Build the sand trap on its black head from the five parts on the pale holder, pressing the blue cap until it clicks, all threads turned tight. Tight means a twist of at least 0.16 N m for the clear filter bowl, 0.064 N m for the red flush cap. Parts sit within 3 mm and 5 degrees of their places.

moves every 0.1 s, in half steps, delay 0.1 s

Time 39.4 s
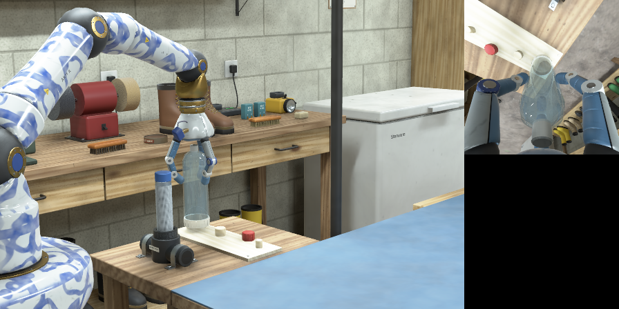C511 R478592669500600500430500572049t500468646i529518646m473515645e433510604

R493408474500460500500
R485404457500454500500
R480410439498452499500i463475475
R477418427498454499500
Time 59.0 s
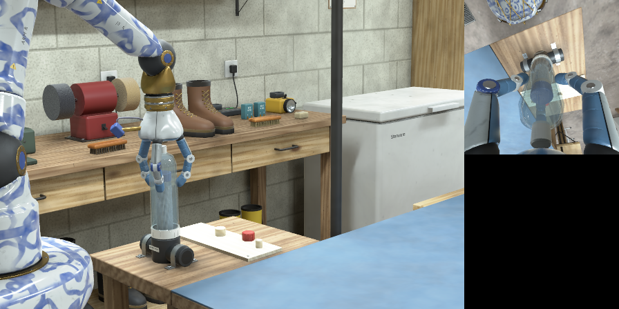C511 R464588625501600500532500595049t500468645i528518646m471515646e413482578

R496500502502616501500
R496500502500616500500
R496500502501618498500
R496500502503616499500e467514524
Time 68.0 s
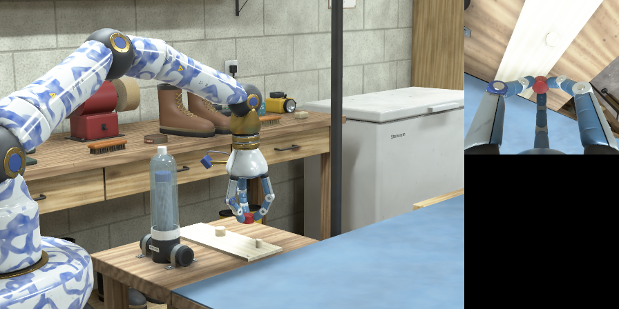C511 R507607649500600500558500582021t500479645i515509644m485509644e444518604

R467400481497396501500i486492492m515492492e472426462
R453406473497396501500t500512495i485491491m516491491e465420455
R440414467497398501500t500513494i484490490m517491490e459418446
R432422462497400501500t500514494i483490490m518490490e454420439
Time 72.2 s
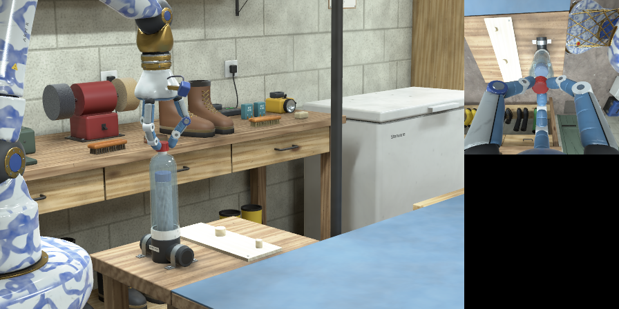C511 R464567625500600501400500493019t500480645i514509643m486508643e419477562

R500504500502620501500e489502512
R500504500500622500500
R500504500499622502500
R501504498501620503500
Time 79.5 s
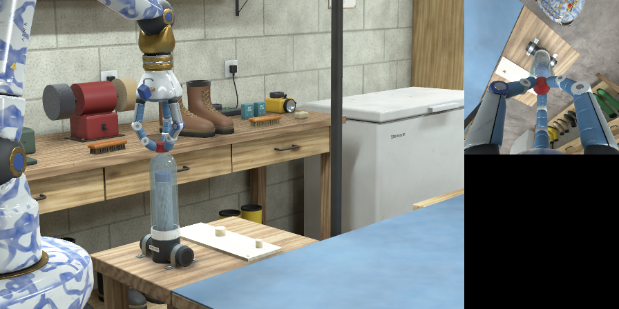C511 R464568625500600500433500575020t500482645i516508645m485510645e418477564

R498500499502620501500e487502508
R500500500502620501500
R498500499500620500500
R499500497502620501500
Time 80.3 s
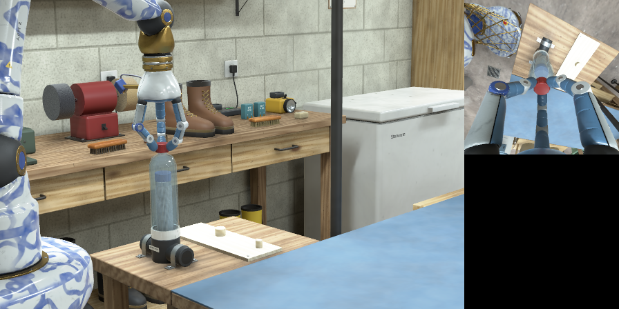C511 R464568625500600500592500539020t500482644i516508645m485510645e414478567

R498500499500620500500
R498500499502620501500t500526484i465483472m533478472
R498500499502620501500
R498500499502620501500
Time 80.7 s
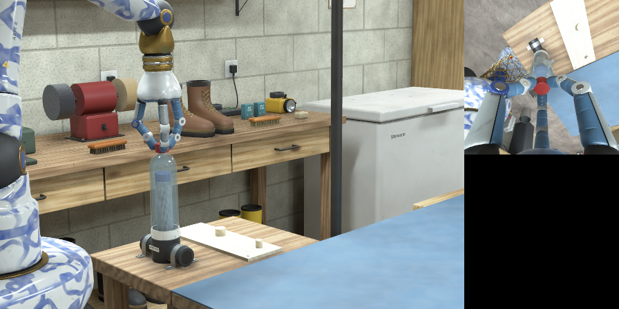C511 R464568625500600500588500452020t500482645i516509645m485510645e410479570

R498500499500620500500e479506517
R498500499500620500500
R498502499502618501500
R498502499502620501500
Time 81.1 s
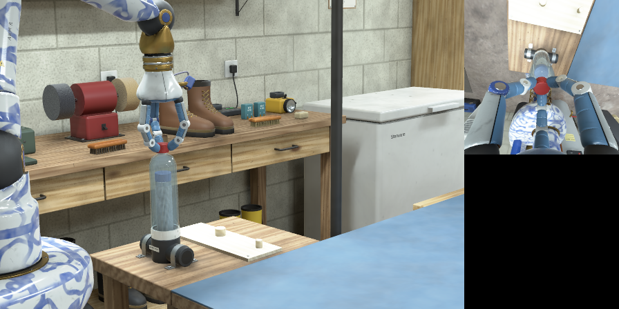C511 R465568625500600500528500404020t500482645i516509645m485509645e407480573

R498502499500620500500e468516529
R498502499500620500500
R498502499500612500500t500521489i472486481m526483481e462524539
R498500499500570500500t500507497i489495495m510494495e470522535
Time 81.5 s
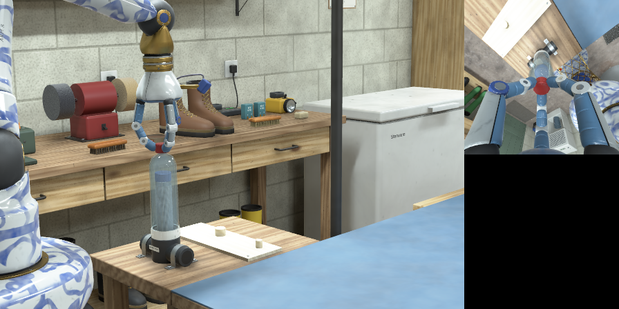C511 R465568625500600500435500424020t500482645i515509645m484509645e400484581

R498498499t500499500i501500500m500501500
Ri501501500m499501500
Rt500499499i501501500m499501500
R500500500500500500500t500499500i501501500m499501500e496504507
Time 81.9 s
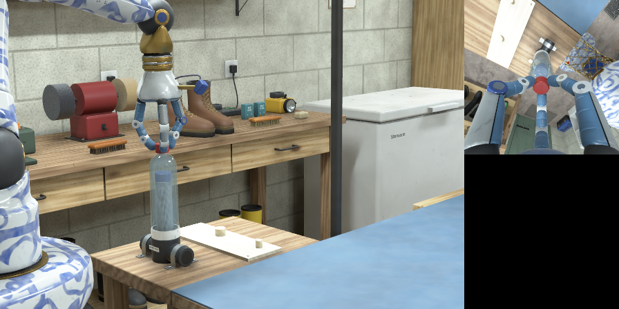C511 R464568625500600500427500432025t500479645i518509646m483510645e398485583

Rt500495500i505504500m495503500
Rt500492500i506505500m493504500
Rt500494501m494503501
R500500500500492500500i503502501m496502501
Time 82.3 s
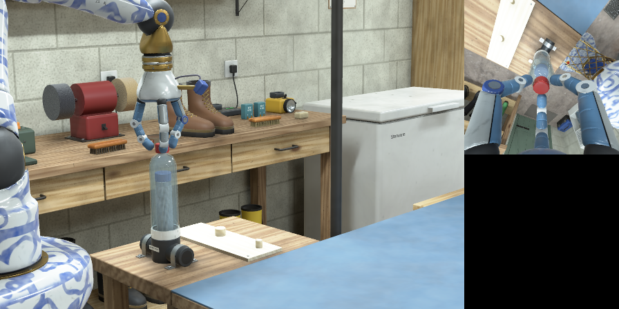C511 R464568625500600500427500432038t500472646i523513646m477514646e397486584

R500500500500452500500i502501501
R500500500500410500500
R501498498498392499500
R500498500498388499500
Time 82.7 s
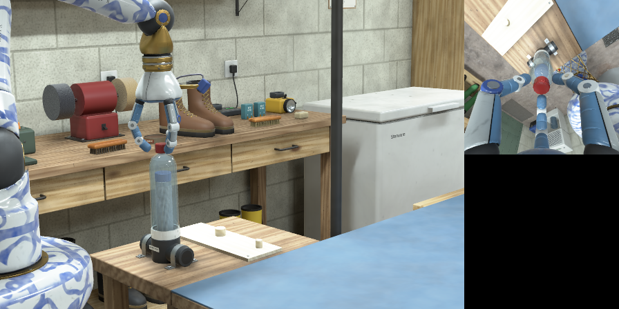C511 R464568625500600500474500404041t500471646i525514647m475514646e401483579

R500498500500386500500
R500498500500388500500
R500498500500388500500
R500500500500386500500t500502500i498499500m502499500
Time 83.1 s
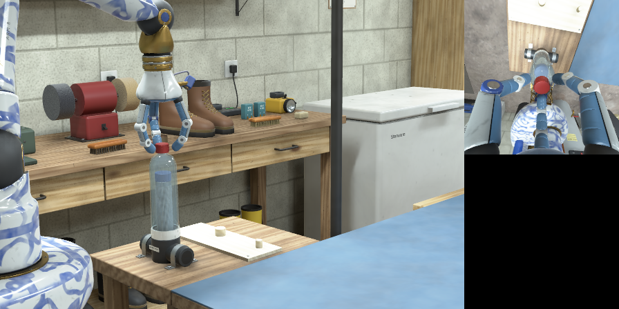C511 R464568625500600500555500417041t500471646i525514647m475514646e407479573

R501500498500386500500t500506498i492495497m507496497
R501498498498386499500t500501500i498499500m501499500e512496489
R500498500498388499500t500506498i491495497m508495497
R499500502500388500500t500513495i484491492m516491493
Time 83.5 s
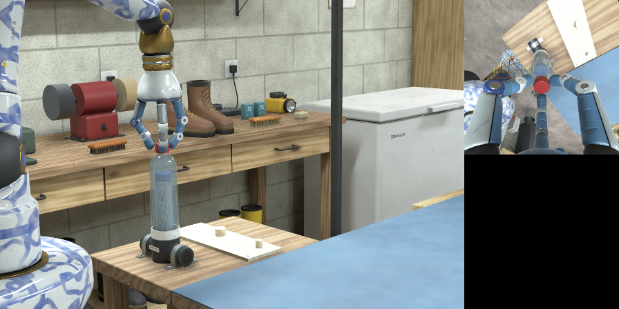C511 R464568625500600500599500486032t500475646i520512646m479512645e411478570

R500500500500386500500t500499501i503502501m498501501
R498498499500388500500t500494503i507503502m494504503
R498498499498386499500t500492503i508504502m492505503
R500500500498386499500t500496501i504502501m496503501
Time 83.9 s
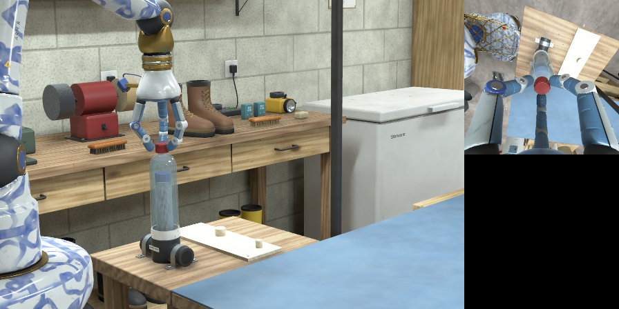C511 R464568625500600500582500557033t500475646i521512646m479512646e413478567

R503500499498386499500t500499500m499501500
R500498500498388499500i499500500
R500498500498388499500
R500500500499394502500t500503500i498499500m502499500e503502499
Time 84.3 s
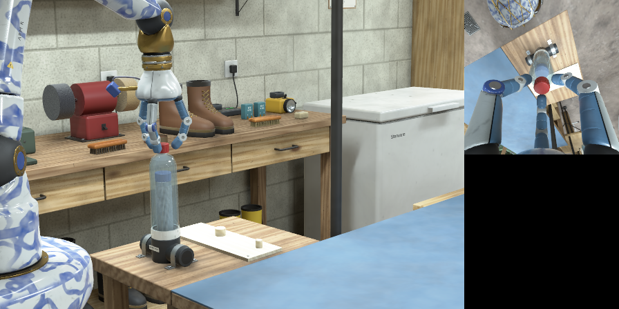C511 R464568625501600500511500599038t500473647i523514646m476514646e415477566

R500502500499434502500t500508500i494496500m507496500
R500502500500476500500t500504500i498498500m503498500
Rt500509496i489493495m511493495
R500500500500508500500t500502500i498499500m502499500
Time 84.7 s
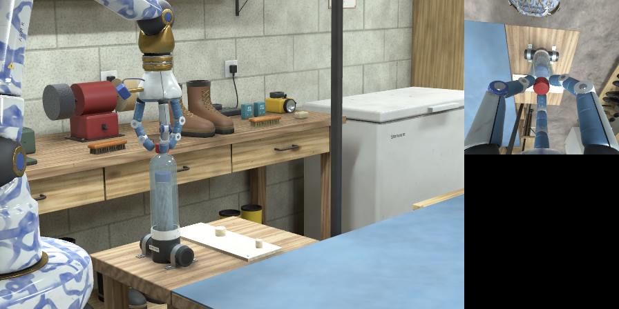C511 R464568625500600500470500596026t500480646i518510646m482511646e416477565

R500500500500546500500t500503501i498499501m499501501
R500500500500586500500t500508497i489494495m512493494
R500500500500606500500t500521488i474486483m527484482
R500502500502610501500t500528481i465481471m536478470
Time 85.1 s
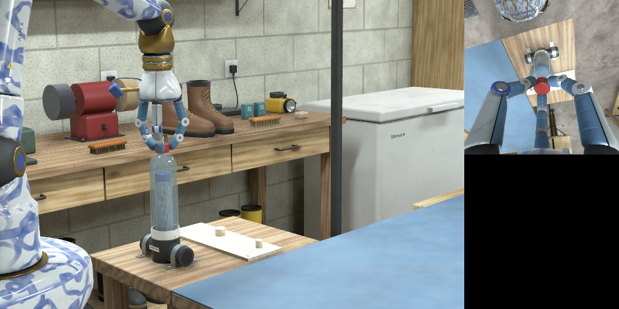C511 R464568625500600500524500597021t500482646i516509645m483510645e415478566

R500500500502608501500m534479472
R500498500502608501500
R500500500500608500500t500526483e485502512
R500500500500608500500
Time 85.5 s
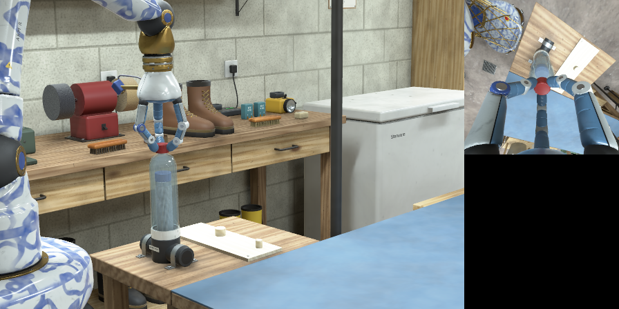C511 R464568625500600500587500550020t500483645i516509645m484510645e413478568

R500500500500608500500
R500500500502610501500
R500500500502610501500
R501500498500608500500e483506515
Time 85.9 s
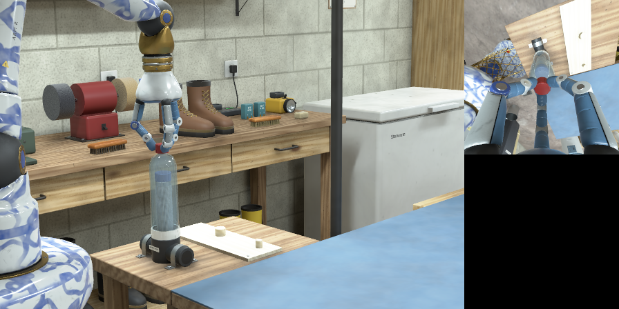C511 R464568625500600500596500471020t500483645i516509645m484510645e411479570

R501500498500610500500
R501500498500608500500
R501500498500608500500
R499500497501608498500e477508521
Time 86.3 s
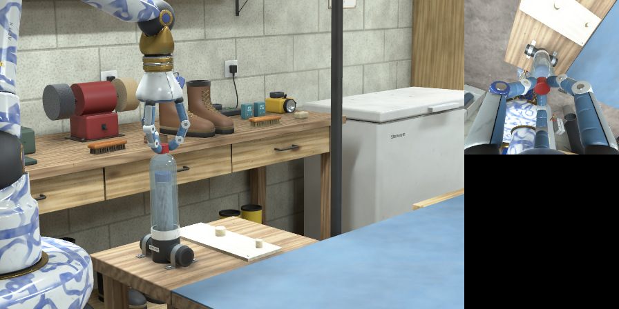C511 R464568625500600500553500415020t500483645i517508645m485509645e408480573

R499500497501608498500
R499500497502604501500i465483472m532481473
R499500497502590501500
R499500497500574500500
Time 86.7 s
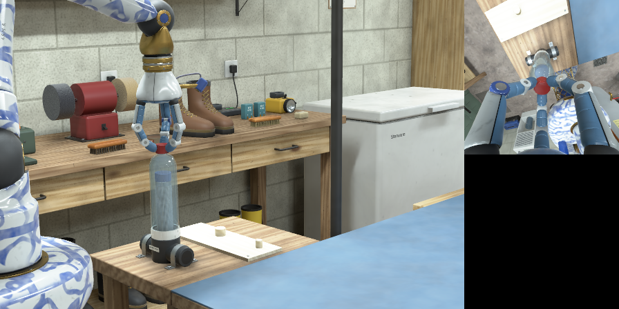C511 R465568625500600500471500404020t500483645i517507645m486511645e402482579

R499500497500556500500
R499500497500540500500i463487472m529477475
R499500497499520502500
R499500497499508502500
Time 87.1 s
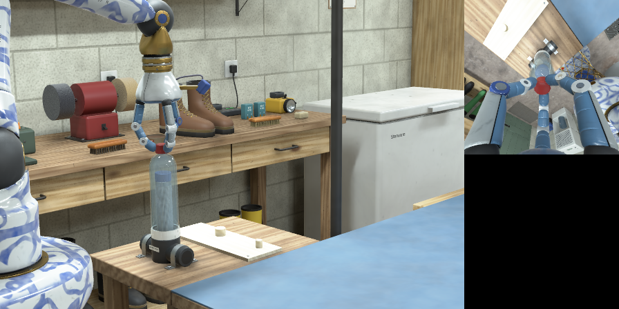C511 R464569625500600500443500418020t500483645i518505645m487512644e399484581

Ri462489472m527475475
hold
Rt500521488i469488479m523483483
R499498497t500507497i488497495m508493496
Rt500499500i500500501m500501500
R499498497t500499500i501501500m499501500
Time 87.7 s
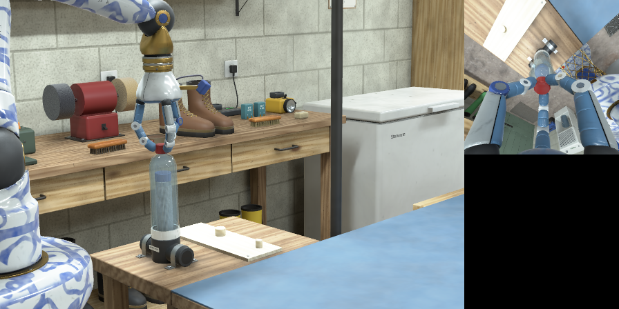C511 R464568625500600500442500418022t500482645i519505645m487512645e399484581

Rt500499500i501501500m499501500
R501498498t500499499i501502499m499501499
R501496498
R500490500500496500500t500492500i506506501m492503501
R500480500500492500500t500484501i511510502m486505502
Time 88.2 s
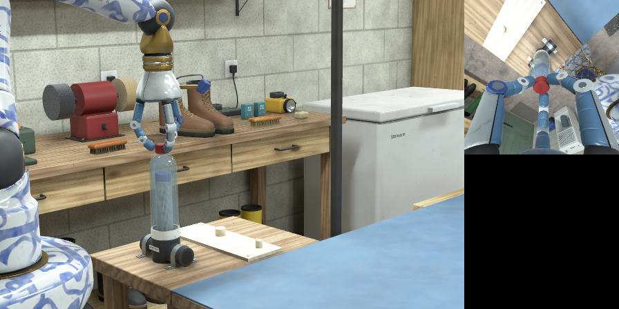C511 R465568625500600500443500418027t500478645i521507645m484514644e400484581

R498462499500486500500t500483501i512511501m484505502
R498444496500480500500t500490501m488504501
R491428492500472500500
R483422486500468500500i502502500
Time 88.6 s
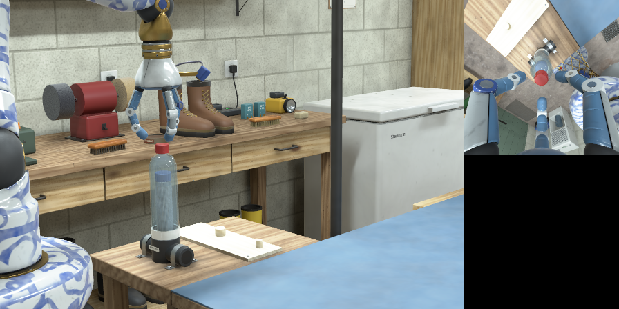C511 R464558625500600500453500412059t500461646i533518646m469519646e400480574

R477432480500472500500e500478445
R475448476497476501500m499500500
R479466481497482501500
R484482487499490502500
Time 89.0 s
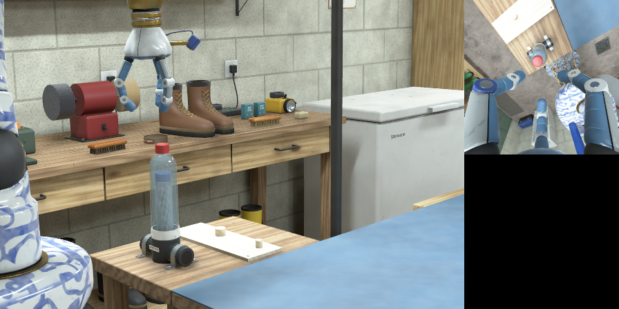C511 R459545620500600500472500404061t500461647i534519646m467519646e401476562

R493492493
hold
R500500500
hold
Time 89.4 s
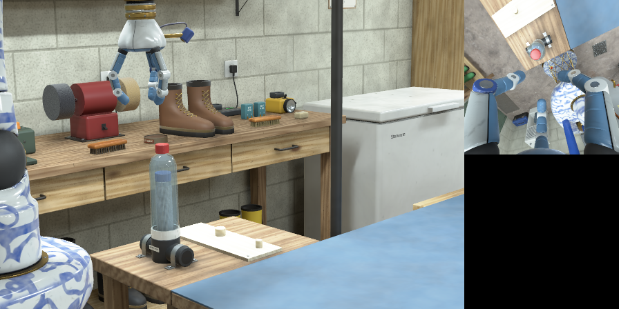C511 R458543619500600500475500403061t500461647i534519646m467519646e402475561

hold
hold
hold
hold
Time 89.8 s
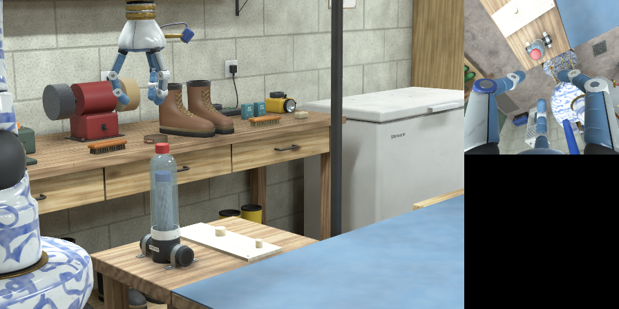C511 R458543619500600500475500403061t500461647i534519646m467519646e402475561

hold
hold
hold
hold
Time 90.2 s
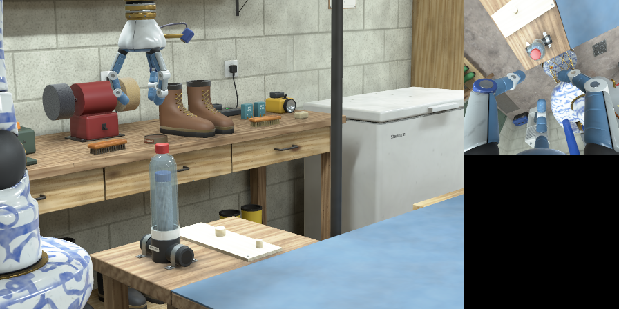C511 R458543619500600500475500403061t500461647i534519646m467519646e402475561

done
